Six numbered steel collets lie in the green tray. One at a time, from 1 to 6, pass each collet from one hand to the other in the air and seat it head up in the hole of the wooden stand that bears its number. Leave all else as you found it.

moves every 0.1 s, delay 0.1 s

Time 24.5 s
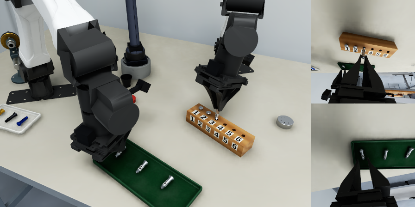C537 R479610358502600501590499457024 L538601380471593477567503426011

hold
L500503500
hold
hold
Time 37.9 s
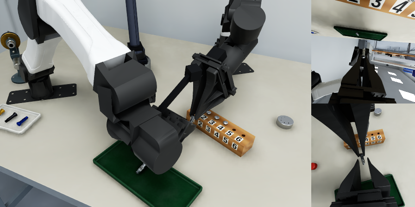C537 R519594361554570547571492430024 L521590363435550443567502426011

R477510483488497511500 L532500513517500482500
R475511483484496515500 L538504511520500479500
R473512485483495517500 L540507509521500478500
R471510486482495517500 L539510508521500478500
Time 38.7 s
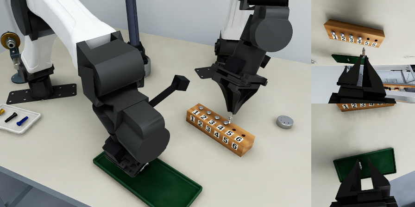C537 R500602350519596518580495441024 L545595370470592476569503427011

R481517493485496514500 L503512501
R487516495489497510500 L501508501
R493514497 L500504500
R497510499 L500503500
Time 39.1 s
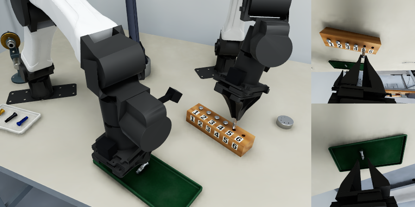C537 R493607348503600503583499445024 L546599370472593477569502427011

R499505500
hold
hold
hold
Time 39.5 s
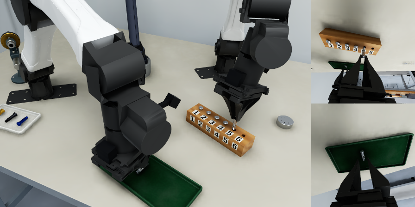C537 R492610347502600502584499445024 L546600370472593477569503427011

L501501500
L501503500
L501505500
L501507500
L501506500
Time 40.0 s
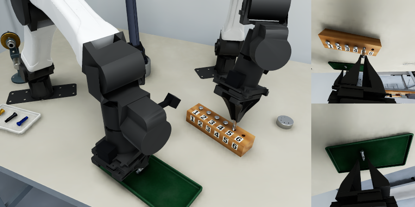C537 R492610347502600502584499445024 L546601370472593477569502427011

hold
hold
hold
R500505499499500500500 L500505500
R500511499499501500500 L500509500
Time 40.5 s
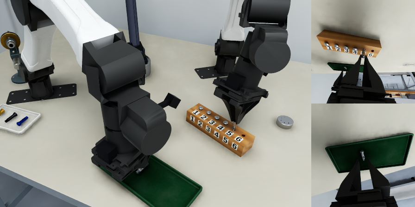C537 R492611347502600501584499445024 L547602370472593477569502427011

R500512499 L500511500
R500510499500501500500 L500511500
R500507499 L500509500
R500505500 L500507500
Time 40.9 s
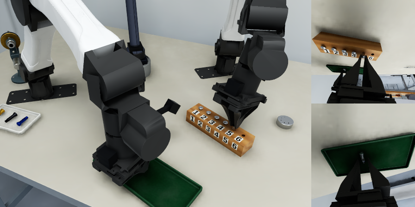C537 R493614347502600501583499444024 L546606370472593477568502427011

R499503499500501501500 L501504500
hold
hold
R500501500500500500476 L500501500501500500510
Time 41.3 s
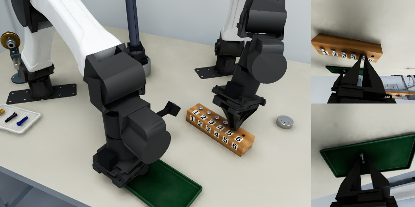C537 R492615347501600501583499444024 L547607370472593477569502427011

hold
hold
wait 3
R501489501502501498500 L498487500496500504500
R504477503505502495500 L494474500492500509500
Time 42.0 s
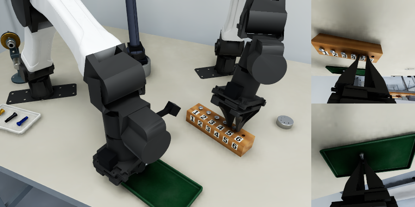C537 R492615347502600501583499444007 L547607370472593477569503427021

R511468507511503489500 L485465498486500514500
R519467511516504484500 L476462497482500518504
R528472515519505482500 L469463497480500521500
R534478518520505481500 L465466496479500522500
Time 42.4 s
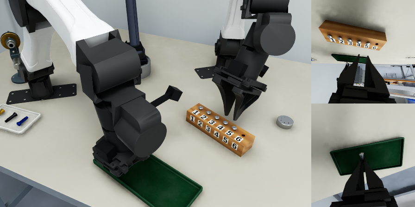C537 R498604350517597516580495440007 L540594369455580461568502427024

R536483519520505481500 L462472493480500521500
R537485520520505481500 L461479491481500520500
R535486519519505482500 L468491490486500514500
R532487517517504484500 L477502491492500508500
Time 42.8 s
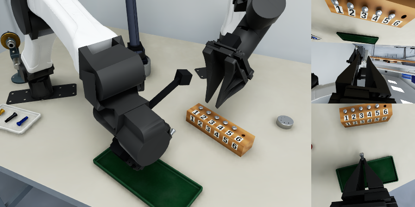C537 R511597357541583537575492434007 L526585367437554443568502426025

R523490512513503488500 L486506493
R514493508508502492500 L493506495
R507496504504501496500 L497504498
hold
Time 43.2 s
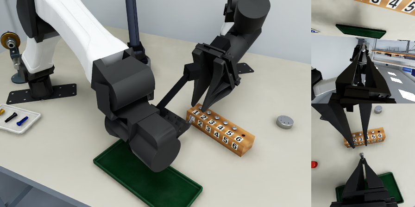C537 R519594361554570547571492430007 L522586364435548441568501426025

R501500500501500499500
hold
hold
L498505497
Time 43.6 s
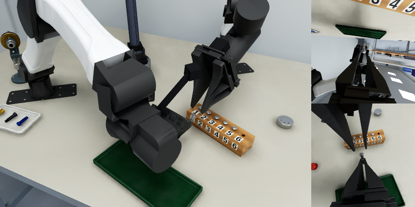C537 R519594361555569547571492430007 L521587364435548441567501426025

L495510495500501500500
L495510496
L497507497
hold
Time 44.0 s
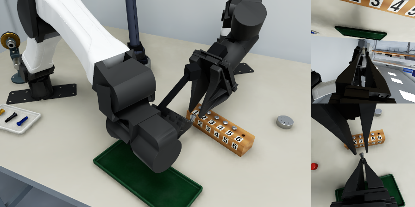C537 R519594361555569547571492430007 L520589363434548442567501426025

hold
hold
L500501500500500500476
hold
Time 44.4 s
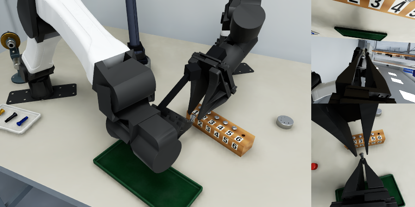C537 R519594361555569547571492430007 L520590363434548442567501426015

hold
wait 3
R501500500501500500517
hold
R500499500
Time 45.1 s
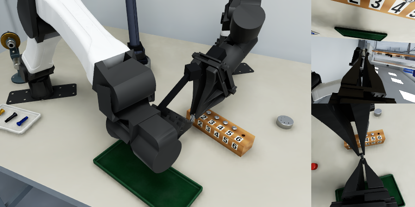C537 R519594361554569548571492430011 L520590363434548442567501426011

hold
R499500499500500500500 L505499503502500497500
R495502496499500500500 L515497508506500493500
R490503493497499502500 L527497510512500487500
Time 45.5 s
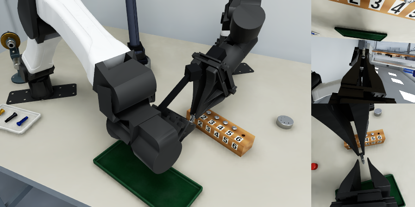C537 R519594361554569548571493430024 L521590363435550442567501426011

R484504491494498505500 L538501507517500482500
R480503492491497508500 L544504503520500479500
R477503495489497509500 L546507500522500478500
R476500499488497510500 L545508499522500478500
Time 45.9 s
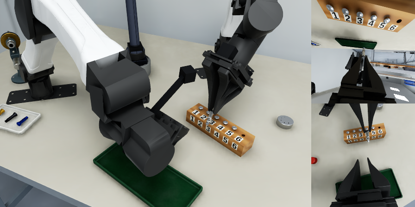C537 R513595358548577543573492432024 L535591366450575457567502426011

R476498503488497510500 L543510500521500480500
R478496504489497509500 L534512500516500485500
R480497505490497508500 L522515500509500491500
R484498506493498507500 L511515500
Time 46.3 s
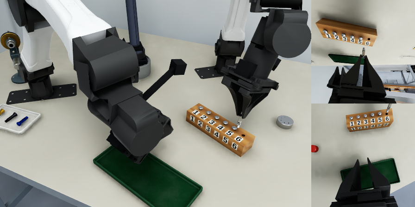C537 R505595359537587532577491437024 L549595365470593477568503427011

R487498506495498505500 L504512500
R490498504497499503500 L501508500
R493499503 L501505500
R495500503
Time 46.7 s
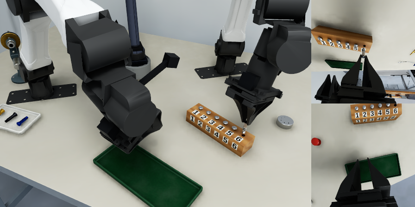C537 R500594361531591528578492438024 L551598365472593478568503427011

hold
hold
hold
L501503500
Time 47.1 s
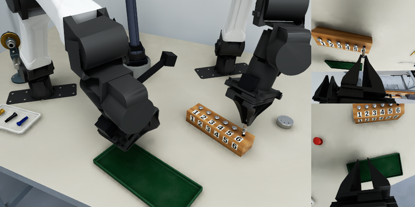C537 R499594362531591528578492438024 L551599365472593478568503427011

L501506500
L500508500
L500508500
L501506500
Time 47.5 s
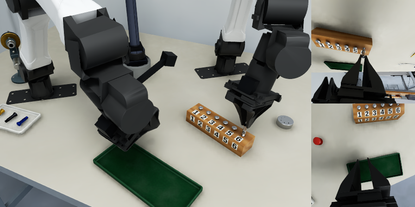C537 R499594362531591528578492438024 L551602366472593478568503427011

hold
hold
hold
L500505500
L500509499
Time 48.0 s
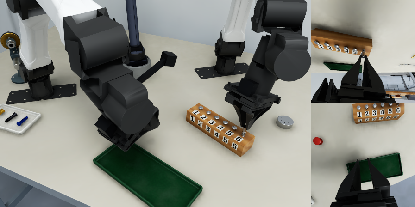C537 R499594362531591528578492438024 L551602365472593478568503427011

L500512500
L500511500
L500509500
L500507500
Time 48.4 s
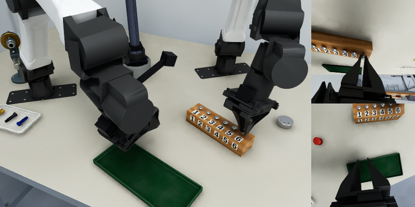C537 R499594362531591528578492438024 L551606365472593478568503427011

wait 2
L500501500
hold
L500501500500500500510
hold
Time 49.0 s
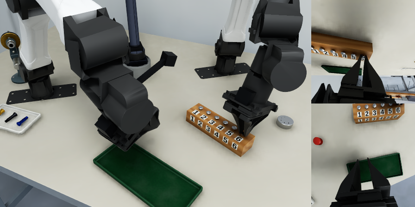C537 R499594362531591528578492438024 L551607365472593478568503427011

hold
hold
L500499500
L500491500
L502480501500500500503
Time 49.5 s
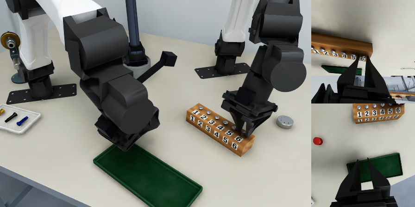C537 R499594362531591528578492438024 L551606366472593478568503427021

L506467504
L511460509500500500517
L516461514
L518468516
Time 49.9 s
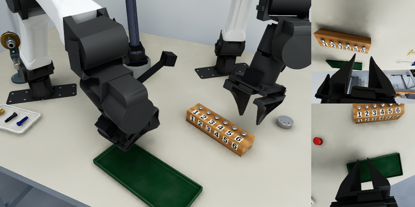C537 R499594362531591528578492438024 L554595367472593478568503427041

L516477515
L511484511
L506491507
hold
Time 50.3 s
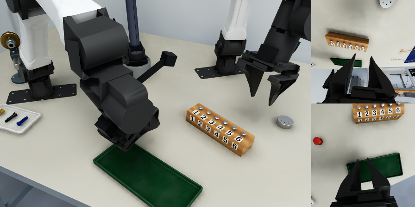C537 R499594362531591528578492438024 L559587373472593478568503427041

hold
hold
hold
hold
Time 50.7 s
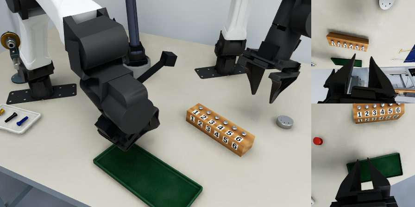C537 R499594362531591528578492438024 L559587373472593478568503427041

hold
hold
hold
hold
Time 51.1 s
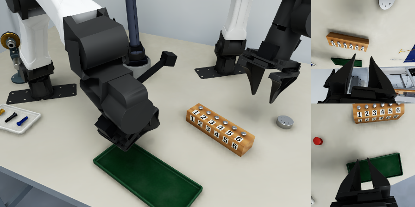C537 R499594362531591528578492438024 L559587373472593478568503427041

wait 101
L500500500
hold
hold
hold
hold
hold
hold
hold
hold
hold
hold
hold
hold
hold
hold
hold
hold
hold
hold
hold
hold
hold
hold
hold
hold
hold
hold
hold
hold
hold
hold
hold
hold
hold
hold
hold
hold
hold
hold
hold
hold
hold
hold
done
